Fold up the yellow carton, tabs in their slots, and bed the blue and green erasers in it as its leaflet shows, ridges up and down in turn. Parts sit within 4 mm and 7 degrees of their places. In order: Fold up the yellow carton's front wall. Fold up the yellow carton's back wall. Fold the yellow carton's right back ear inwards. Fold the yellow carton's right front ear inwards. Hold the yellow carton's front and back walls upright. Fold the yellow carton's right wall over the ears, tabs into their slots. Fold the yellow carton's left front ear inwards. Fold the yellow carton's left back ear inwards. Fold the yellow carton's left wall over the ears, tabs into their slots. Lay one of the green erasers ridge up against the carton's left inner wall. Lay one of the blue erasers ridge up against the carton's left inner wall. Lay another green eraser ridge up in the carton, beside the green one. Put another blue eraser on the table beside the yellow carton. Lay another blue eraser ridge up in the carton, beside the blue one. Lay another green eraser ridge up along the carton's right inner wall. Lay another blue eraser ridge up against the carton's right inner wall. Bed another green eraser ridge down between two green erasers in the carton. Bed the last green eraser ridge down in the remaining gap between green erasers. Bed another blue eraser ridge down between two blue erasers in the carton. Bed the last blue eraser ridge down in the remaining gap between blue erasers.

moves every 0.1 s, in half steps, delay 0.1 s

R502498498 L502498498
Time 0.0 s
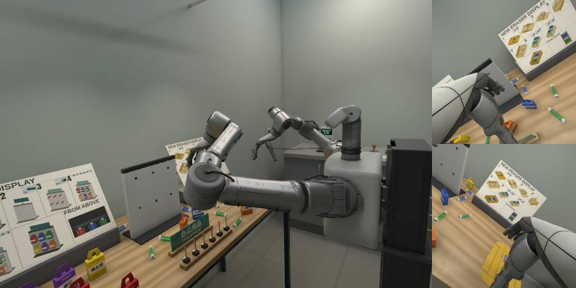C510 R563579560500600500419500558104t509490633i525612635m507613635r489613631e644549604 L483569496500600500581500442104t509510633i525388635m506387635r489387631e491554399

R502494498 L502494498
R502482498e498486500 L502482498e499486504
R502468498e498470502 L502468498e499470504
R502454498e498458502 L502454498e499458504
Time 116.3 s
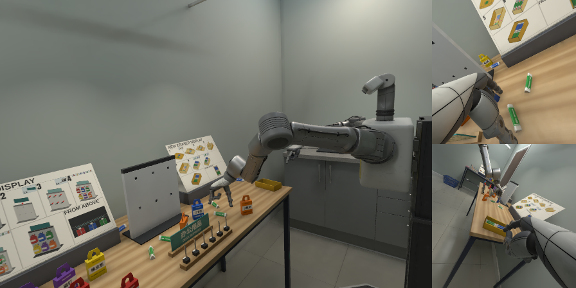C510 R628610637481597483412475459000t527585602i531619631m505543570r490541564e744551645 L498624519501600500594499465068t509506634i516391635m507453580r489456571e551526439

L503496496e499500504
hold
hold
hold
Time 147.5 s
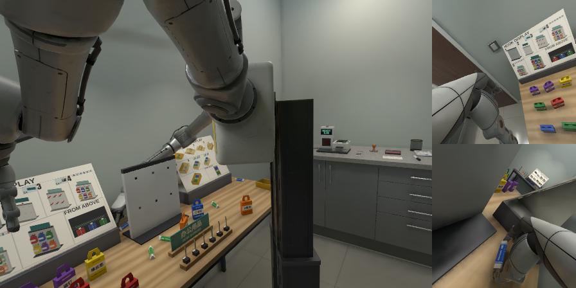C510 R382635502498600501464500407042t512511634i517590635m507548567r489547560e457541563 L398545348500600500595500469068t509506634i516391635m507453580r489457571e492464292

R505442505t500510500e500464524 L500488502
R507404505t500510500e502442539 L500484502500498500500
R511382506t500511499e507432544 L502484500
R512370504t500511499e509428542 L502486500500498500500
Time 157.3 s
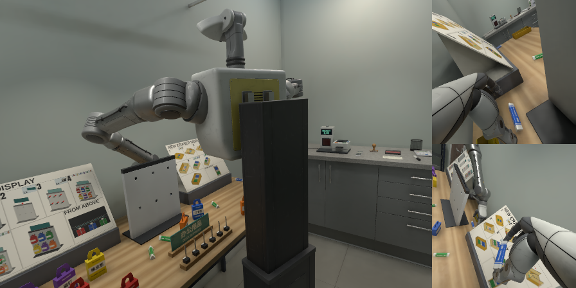C510 R499542589500600500400500504042t512511634i517589635m507548567r489547560e612486579 L424625550509599492436499423059t510501634i517399635m507453580r489456571e386516474

L505538493t502490500i500510500
L503532492502500500500t502490500
L503528492t501496500i500506500
L503518494t500501500i500502500
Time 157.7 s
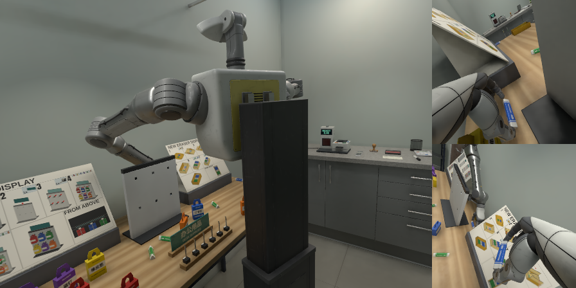C510 R499541589500600500400500504042t512511634i517589635m507548567r489547560e612486579 L425633549508599493437499423044t512491634i517409635m507453580r489456571e388522473

Lt500496500i500507500m500500499r500500499
Lt500491500i500511500m500500496r500500497
Lt501488500i501512500
Lt500488500m500500497r500500497
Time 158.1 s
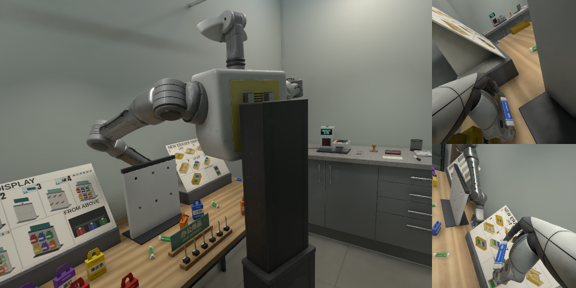C510 R499541589500600500400500504042t512511634i517589635m507548567r489547560e612486579 L425635549508599493437500423043t512491634i516411635m507453578r489456569e389523473

Lt500488499i501511499m500500497r500500497
Lt500489499m500500497r500500497
Lt500489499m500500497r500500497
L500482498t500489499m500500497r500499497
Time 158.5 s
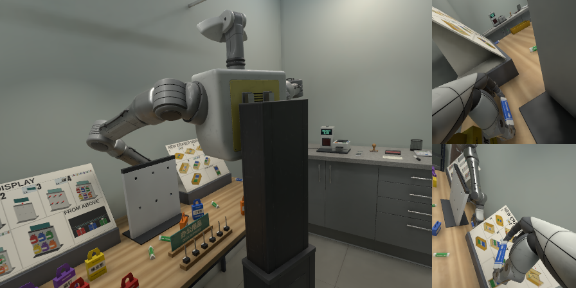C510 R499541589500600500400500504042t512511634i517589635m507548567r489547560e612486579 L425635549508599493437500423041t512490634i517411635m507453574r489456565e389523473

L498452498t500489499m500500497r500499497e491454509
L498414498t500489499m500500497r500499497e482416509
L500384498502500502500t500489500m500500497r500499498e479392505
L501368496t500489500m500499498e480384497
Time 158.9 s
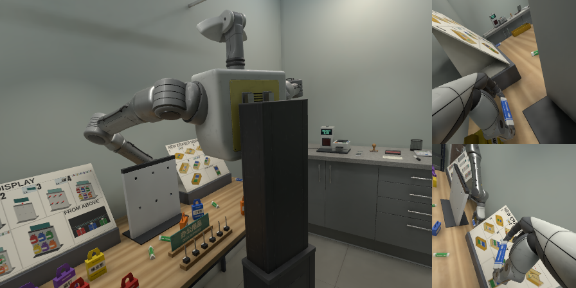C510 R499541589500600500400500504042t512511634i517589635m507548567r489547560e612486579 L424623549508599493437500422041t512490634i517411635m507453570r489455562e385507475

L503362494500498500500t500489500m500499498r500498499e484386489
L503362494t500489499m500499499e486400475
L503360496t500489499e487414468
L503362494t500489499e488422460
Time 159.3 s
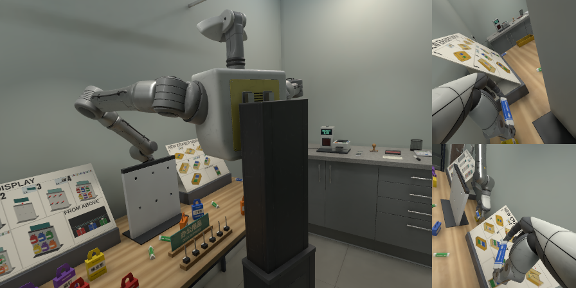C510 R499541589500600500400500504042t512511634i517589635m507548567r489547560e612486579 L424595549507600494438500422042t512490634i517412635m507452568r489453560e383483471

L503362494t500489499
L503362496t500489500
L501362496498500500500t500489500e497440457
L501362494500498500500t500489500e502436460
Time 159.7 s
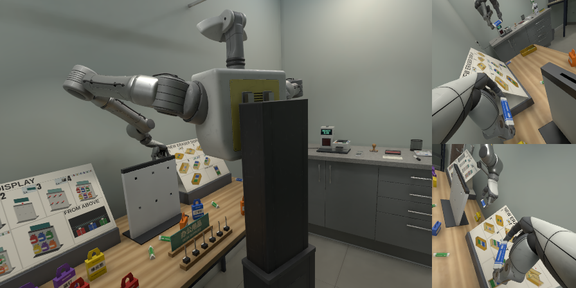C510 R499541589500600500400500504042t512511634i517589635m507548567r489547560e612486579 L424568549507600494438500422042t512490634i517412635m507452568r489453560e382467461

L501362494t500489499e505440458
L489388482503492505500t500489499e506442452
L472434463508480513500t500489499e509434443
L471472457508478513500t500489499e512444453
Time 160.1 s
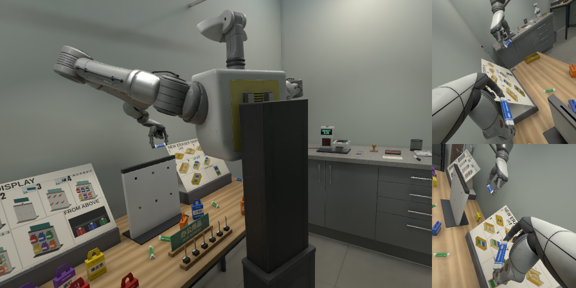C510 R499541590500600499400500504042t512511634i517589635m507548567r489547560e612486579 L422543547504600497442500419042t512490634i517412635m507452568r489453560e383453450

Lt500489500e507472479
L498498489502498500500t500489500
Lt500489500
Lt500489499
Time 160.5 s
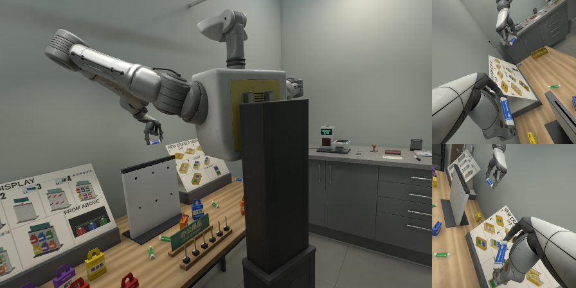C510 R499541589500600500400500504042t512511634i517589635m507548567r489547560e612486579 L419541542500600500448500415042t512490634i517412635m507452568r489453560e384449447

Lt500489499 B499498501
Lt500489499 B497494503
Lt500489499 B493487505
Lt500489499 B489479508
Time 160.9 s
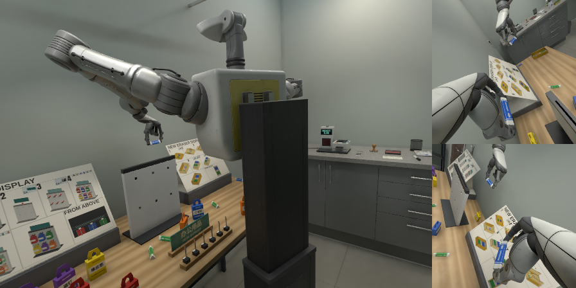C510 R499541589500600500400500504042t512511634i517589635m507548567r489547560e614486580 L420542542500600500448500414042t512490634i517412635m507452568r489453560e387449446

Lt500489500 B485472512
Lt500489500 B482465515
Lt500489500 B478459517
Lt500489499 B475453519
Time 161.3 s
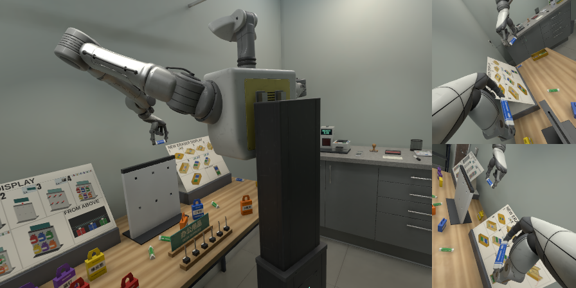C510 R508541590500600500400500500042t512511634i517589635m507548567r489547560e624486585 L430541540500600500451500413042t512490634i517412635m507452568r489453560e402449442

Lt500489499 B473448521
Lt500489499 B471444523
Lt500489499 B469440525
Lt500489500 B468437526
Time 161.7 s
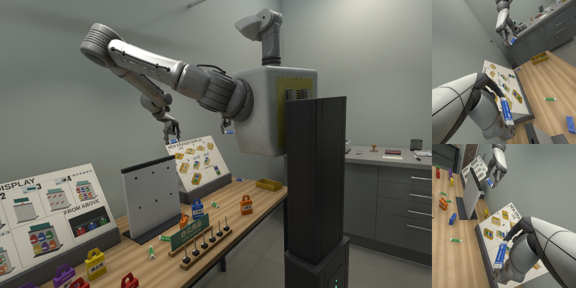C510 R524541592500600500400500494042t512511634i517589635m507548567r489547560e639486595 L449542537500600500457500410042t512490634i517412635m507452568r489453560e428449438

Lt500489500 B467434528
Lt500489500 B466434528
Lt500489499 B465433528
Lt500489499 B465433527
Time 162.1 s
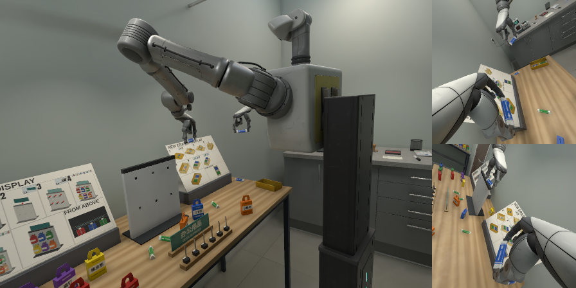C510 R542541596500600500401500486042t512511634i517589635m507548567r489547560e657486608 L472541536500600500464500407042t512490634i517412635m507452568r489453560e459449435

Lt500489499 B467435527
Lt500489499 B468436527
Lt500489499 B469439526
Lt500489500 B470443524
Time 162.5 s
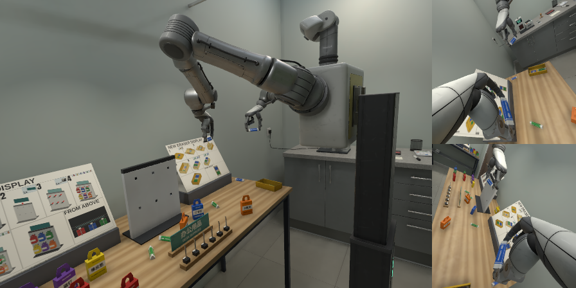C510 R560541602500600500402500479042t512511634i517589635m507548567r489547560e673486623 L495541536500600500471500404042t512490634i517412635m507452568r489453560e489449434

Lt500489500 B473448521
Lt500489500 B475452519
Lt500489499 B478458518
Lt500489499 B481464515
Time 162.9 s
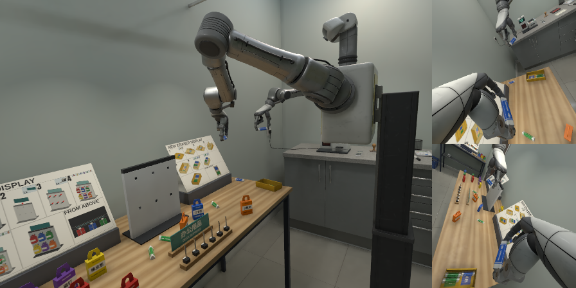C510 R574541607500600500404500473042t512511634i517589635m507548567r489547560e685486634 L513541537500600500477500403042t512490634i517412635m507452568r489453560e512449435

Lt500489499 B485471512
Lt500489499 B488478509
Lt500489500 B492486506
Lt500489500 B496493503
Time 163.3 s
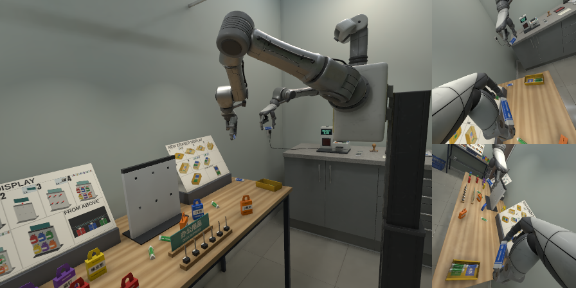C510 R581541610500600499405500470042t512511634i517589635m507548567r489547560e690486640 L523541539500600500480500402042t512490634i517412635m507452568r489453560e523449436

Lt499489500
Lt500489499
Lt500489499
Lt500489499
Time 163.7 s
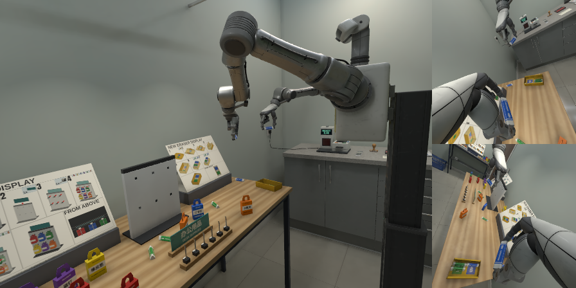C510 R581541610500600500405500469042t512511634i517589635m507548567r489547560e691486640 L523542538500600500481500402042t512490634i517412635m507452568r489453560e524449436

Lt499489499
Lt499489499
Lt499489500
Lt499489500
